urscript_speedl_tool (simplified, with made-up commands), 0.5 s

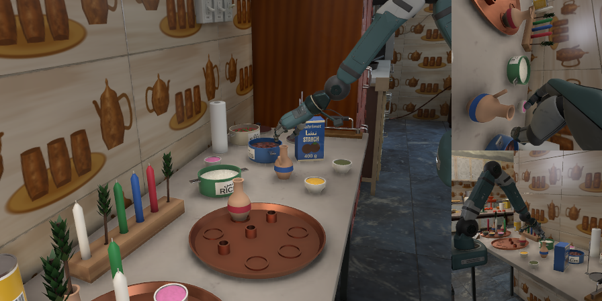R 177 384 1249, -21 77 60, -94 0 -34, 26, tips 15 18 124, 15 75 125, 6 43 74. Base. Camera 529, -2 32 95, 100 5 0

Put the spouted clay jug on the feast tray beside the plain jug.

speedl(in_tool([0.043, 0.002, 0.044, 0.00, 0.00, 0.00]), a=5)
rq_move(202)
set_thumb([0.000, 0.011, 0.000])
set_index([0.000, -0.008, 0.000])
set_middle([0.000, 0.000, 0.000])
set_base([0.000, 0.000, 0.000])
